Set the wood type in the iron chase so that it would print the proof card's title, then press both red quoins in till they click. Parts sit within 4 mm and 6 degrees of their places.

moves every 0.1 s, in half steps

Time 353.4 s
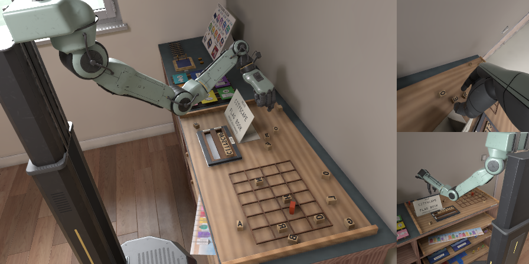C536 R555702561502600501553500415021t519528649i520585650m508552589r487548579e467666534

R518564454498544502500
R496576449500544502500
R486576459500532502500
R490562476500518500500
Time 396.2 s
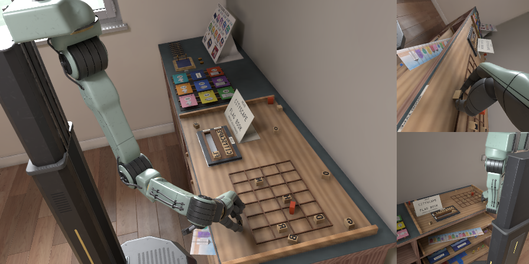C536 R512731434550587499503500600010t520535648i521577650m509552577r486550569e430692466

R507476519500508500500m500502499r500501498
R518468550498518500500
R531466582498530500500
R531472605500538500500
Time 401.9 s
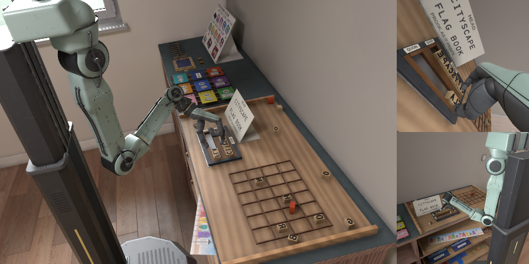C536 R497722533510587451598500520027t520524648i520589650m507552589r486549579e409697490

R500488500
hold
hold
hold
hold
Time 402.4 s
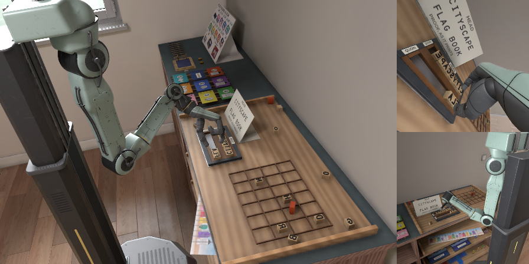C536 R497720533510587451598500520027t519524649i520589650m507552589r486549579e409697490

R500498500e503510505
Re507520507
Re509526510
Re510530512
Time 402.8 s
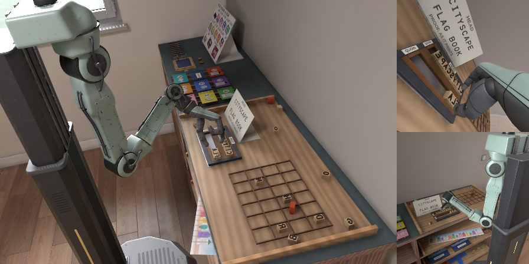C536 R497720533510587451598500520027t519524649i520589650m507552589r486549579e410701491

Re512534514
Re512534514
Re514532514
Re512530514
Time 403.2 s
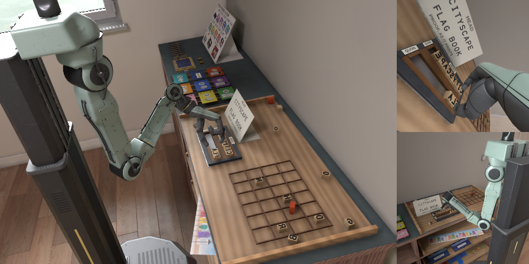C536 R497720533510587451598500520027t519524649i520589650m507552589r486549579e412708494

R500500500e510524512
R500502500e507514507
hold
hold
hold
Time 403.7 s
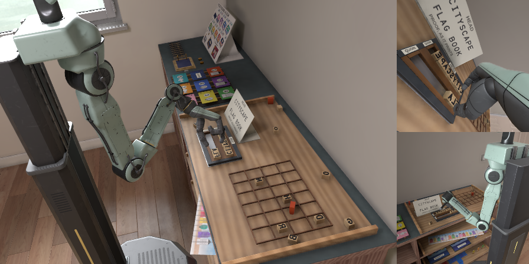C536 R497720533510587451598500520027t519524649i520589650m507552589r486549579e414712496

hold
R512486486t500501500i499498500
R529472470502500500500t500503500i500498500
R549472451504500501500t500501500i499500500
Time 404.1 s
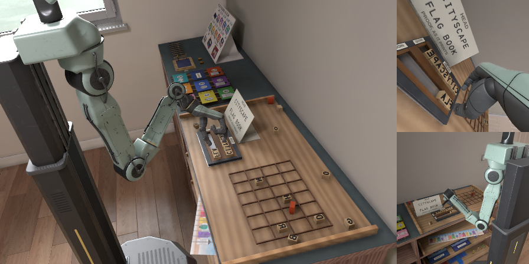C536 R501716529510587452598500520025t519526649i520588650m508552589r486549579e415712496

R564478434504500501500t500501500i500499500
R571482425504500501500t500505499i500494499m500500499r500500499
R573486425504500501500t501500500i500500501m500500501r500499500
R573492425504500499500t500504500i500496500m500501500
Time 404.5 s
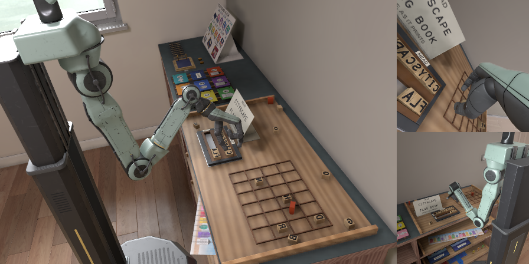C536 R517713512508589455598501520022t520528648i520587650m508552589r486548579e421711497

R573494425504500499500t500497500i500501500m500501501
R571496425506500501500
R573496425t500497500
R574498423504500499500
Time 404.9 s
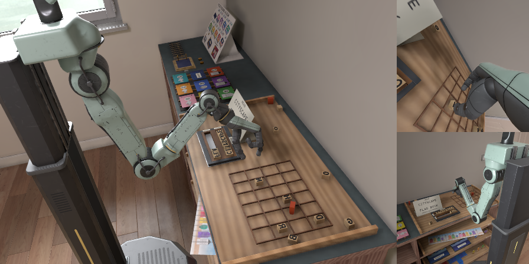C536 R533712496507591459598501519024t520526648i520586650m508553589r486548579e431709495

R573500425506500499500
R573500425
R573502425504498499500
R573504425506498499500
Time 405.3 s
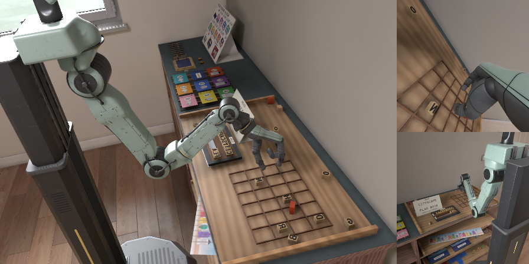C536 R549712479507593463598501520025t520526648i520586650m508553589r486548579e444706490

R573504425504500499500
R573504425504500499500
R573506427504500499500
R573506425504500499500
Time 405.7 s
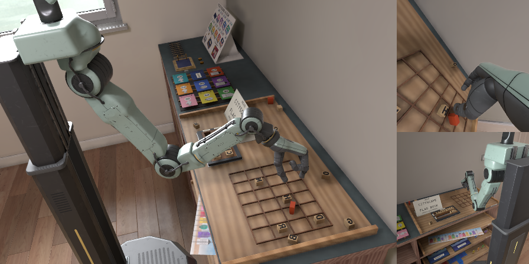C536 R565713462506594466598501520025t520526648i520586650m508553589r486548579e457700483

R573508425506500501500
R573510425506500501500
R573510427504500499500
R571512429504500499500
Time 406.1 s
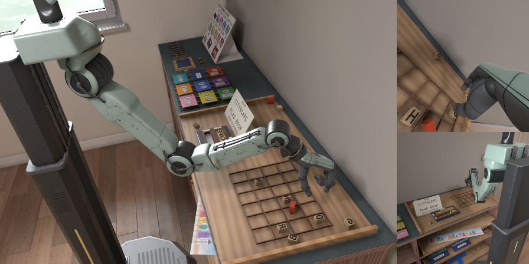C536 R581715446505595470598501520025t520526648i520586650m508553589r486548579e470690474

R568512432504500499500
R561514439504498499500
R554516446
R548518453502500498500
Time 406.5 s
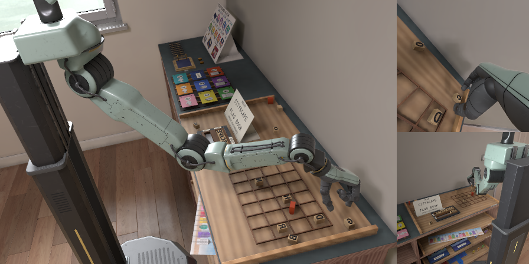C536 R594719432504596473598501520025t520526648i520586650m508553589r486548579e481677465

R543522460502500498500
R534526469502500498500
R517518485
R506506499
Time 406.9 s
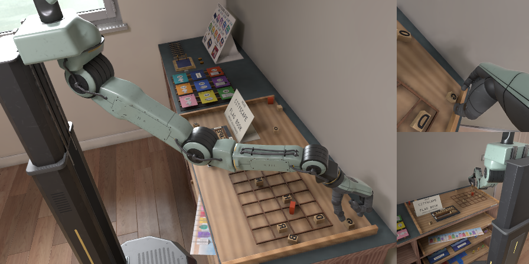C536 R600723426504597475598501520025t520526648i520586650m508553589r486548579e488667460

R501502504
hold
hold
hold
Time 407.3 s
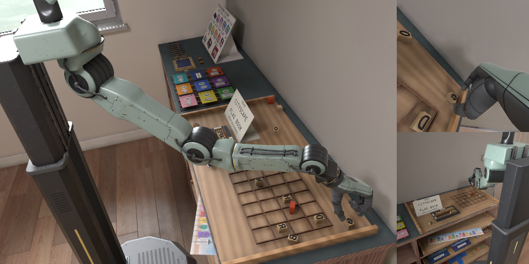C536 R600723427505597474598500520025t520526648i520586650m508553589r486548579e488667460

hold
R500502502
hold
hold
hold
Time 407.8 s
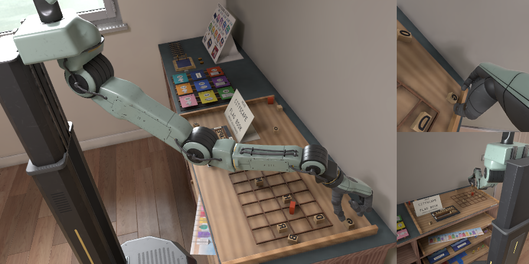C536 R600723427505597474598500520025t520526648i520586650m508553589r486548579e488667460

R500512502t500503500i500498500
R499524504500498500500t500505500i500497500
R499530504i500497500
R500526500t500504500i500497500
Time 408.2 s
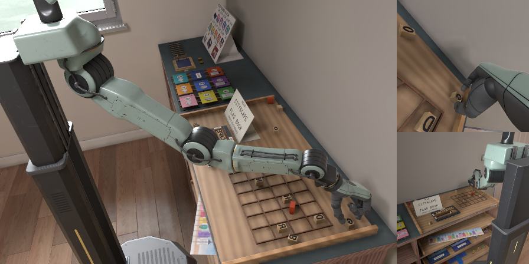C536 R600728427505597474598500521019t520530648i520584650m508553589r486548579e488667460

R500518500t500503500i500497500
R500510500t500503500i500497500
R500506500t500503500i500496500
Rt500503500
